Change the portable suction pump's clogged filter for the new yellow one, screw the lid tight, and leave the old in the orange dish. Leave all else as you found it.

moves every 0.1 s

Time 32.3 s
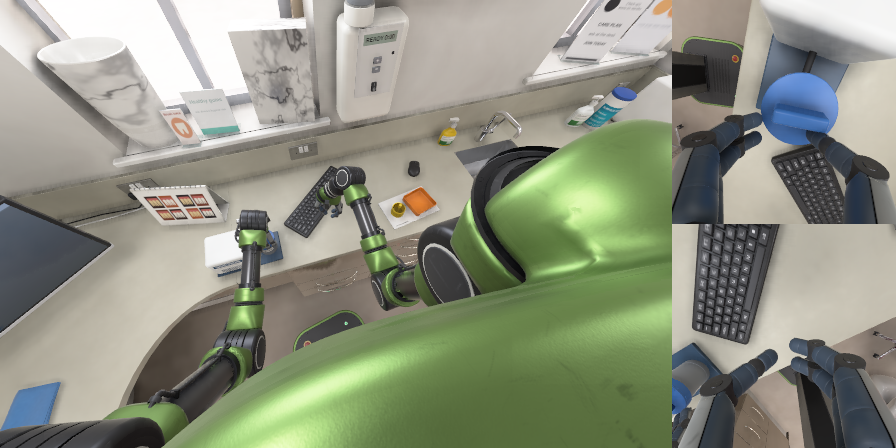C562 R492694367500600500599500488013t500484645i512514646m488514646e538654284 L429706345503600495451505587048t500533645i512468647m488468647e443652245 E473562

L476498486t500502501
L482499478
L489499474
L499499472
L508499473
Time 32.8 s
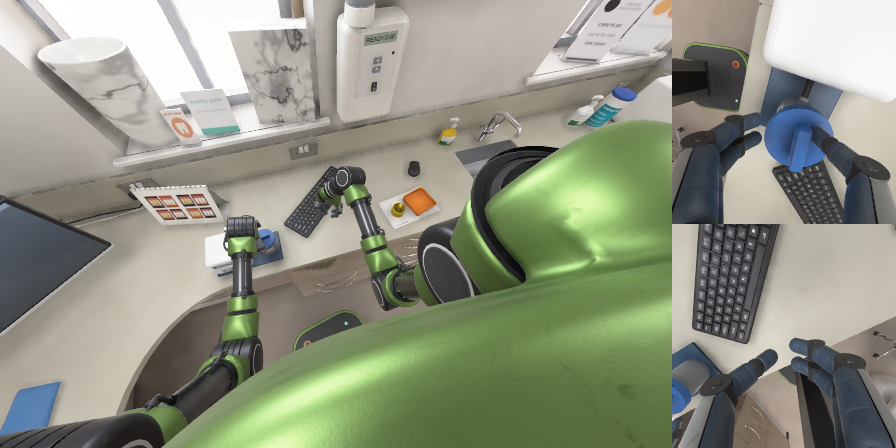C562 R493694367500600500599500488013t500484645i512514646m488514646e538654284 L423705338503600496451505587052t500537646i512468647m488468647e442654239 E473562

L517499477t500497499
L523499483t500496499
L527499492t500495499
L527499500t500494499
L526499510500500500500
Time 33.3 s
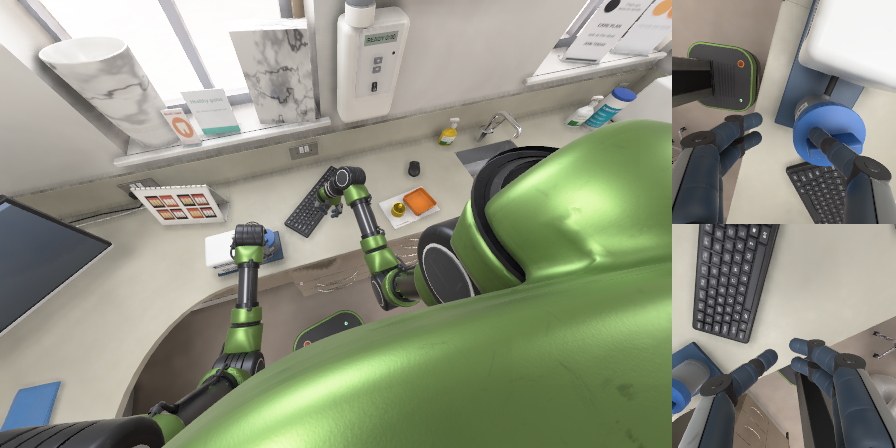C562 R493694367500600500599500488013t500484645i512514646m488514646e539654285 L431705333503600496451505587049t500535645i512468647m488468647e444655234 E473562

L522499518
L514499526
L505499530
L492499529t500503501
L482499525t500504501
